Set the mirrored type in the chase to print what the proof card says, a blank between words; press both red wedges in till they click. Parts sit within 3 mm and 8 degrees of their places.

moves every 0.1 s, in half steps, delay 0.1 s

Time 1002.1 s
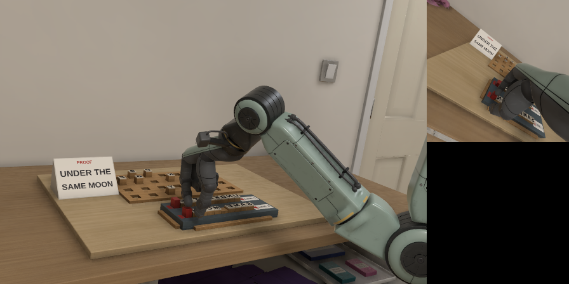C513 R500584469495600504448494585014t520532649i521577649m508552589r487549579e592574421

R500546496t499495500i497518503
R501534497t499492500i497523502
R500520500t500490500i498528501
R498504501t500489500i498533500
R497490503t501489500i499538498
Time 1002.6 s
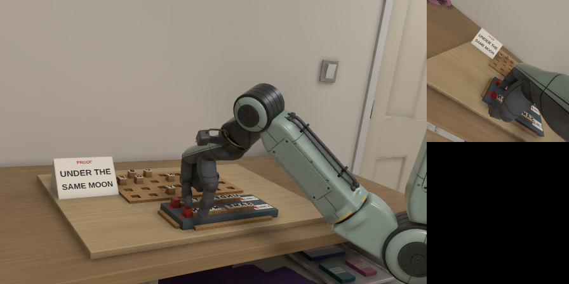C513 R501583467498600502447497585028t519523649i520588650m508552589r487549579e590574422

R498472505t500491500i500513498
R500446500t500494500i501492500
R501424497501500502500i501486501
R501404497508500508500i500489501
R503388497514500514500i500495500
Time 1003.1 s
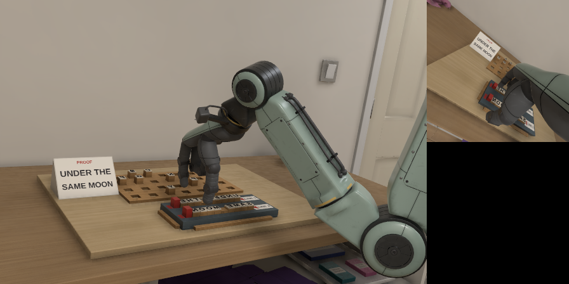C513 R501570468498600501447498585047t519512649i519604650m508552589r487549579e579572425

R503396497515500515500
R504422498514500512500
R502456499507500506500
hold
R498498501500500500500
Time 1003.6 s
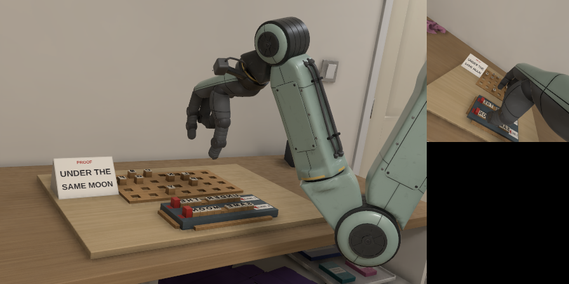C513 R501549468488599512448484584046t519511649i519600650m508552589r487549579e572570426

hold
hold
R502502499
hold
hold
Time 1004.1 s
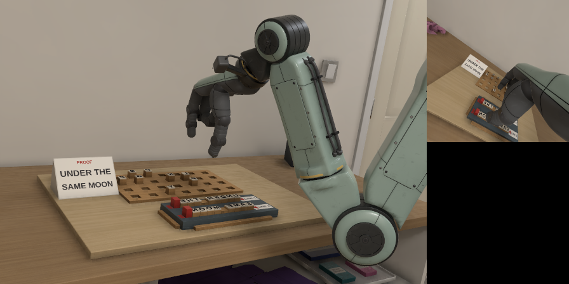C513 R501549468488599512448484584046t519511649i519600650m508552589r487549579e572570426

hold
hold
hold
hold
hold
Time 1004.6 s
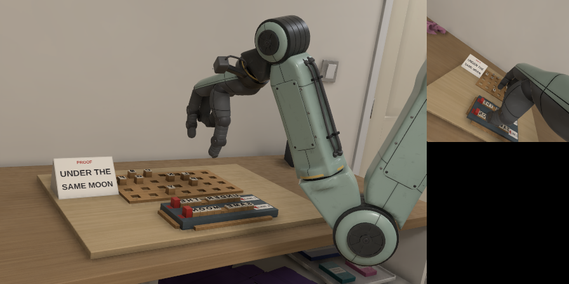C513 R501549468488599512448484584046t519511649i519600650m508552589r487549579e572570426

hold
hold
hold
hold
hold
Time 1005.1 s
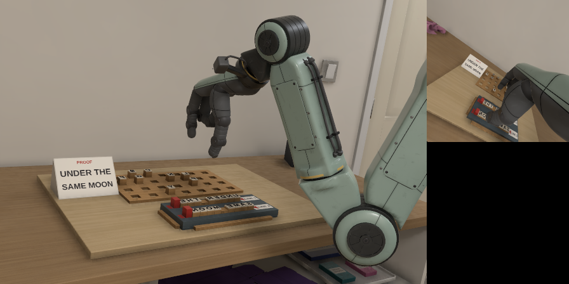C513 R501549468488599512448484584046t519511649i519600650m508552589r487549579e572570426

done
